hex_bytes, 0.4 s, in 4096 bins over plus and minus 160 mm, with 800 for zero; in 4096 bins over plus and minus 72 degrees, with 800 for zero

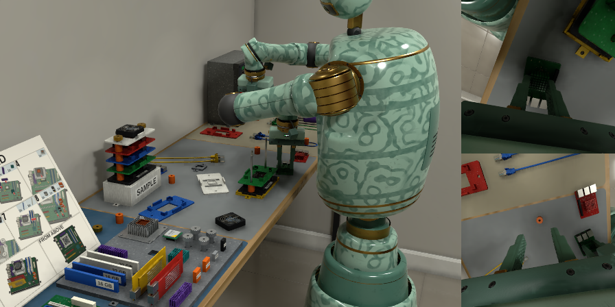R 93 539 1913, 7 98 16, 92 -1 -38, 43. L 182 676 1760, 0 100 0, -99 0 11, 27. Base. Camera 698, 0 34 94, 100 -1 0

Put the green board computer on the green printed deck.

8008008008008008009AE80680760F800800800CE9800800800
